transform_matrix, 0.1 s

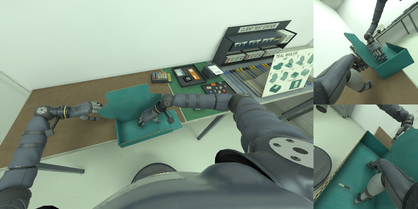R 409 -50 817, 1 3 -100, -2 100 3, 96, tips 15 -13 123, 21 104 125, 5 105 125, -13 107 122, -28 105 102. L 478 203 917, 3 -53 -85, -5 85 -53, 41, tips 15 -18 124, 20 -75 125, 4 -75 126, -13 -76 121, -28 -78 109. Base. Head -15 54. Camera 119 -20 1426, 57 -15 -81, -26 -97 0
right matrix: -1.000 -0.015 0.013 0.409 -0.015 0.999 0.035 -0.050 -0.013 0.035 -0.999 0.817; gripper: 0.096; thumb: 0.015 -0.013 0.123; index: 0.021 0.104 0.125; middle: 0.005 0.105 0.125; ring: -0.013 0.107 0.122; little: -0.028 0.105 0.102
left matrix: -0.998 -0.047 0.032 0.478 -0.056 0.847 -0.529 0.203 -0.002 -0.530 -0.848 0.917; gripper: 0.041; thumb: 0.015 -0.018 0.124; index: 0.020 -0.075 0.125; middle: 0.004 -0.075 0.126; ring: -0.013 -0.076 0.121; little: -0.028 -0.078 0.109
base: 0.000 0.000 0.000
head: -0.261 0.943

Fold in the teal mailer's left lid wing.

right matrix: -1.000 -0.015 0.000 0.408 -0.015 1.000 -0.005 -0.051 0.000 -0.005 -1.000 0.804; thumb: 0.016 -0.010 0.124; index: 0.021 0.106 0.125; middle: 0.003 0.109 0.127
left matrix: -0.984 -0.150 0.095 0.438 -0.177 0.836 -0.519 0.183 -0.002 -0.528 -0.849 0.916; gripper: 0.042; thumb: 0.015 -0.019 0.124; index: 0.021 -0.075 0.126; little: -0.028 -0.077 0.109
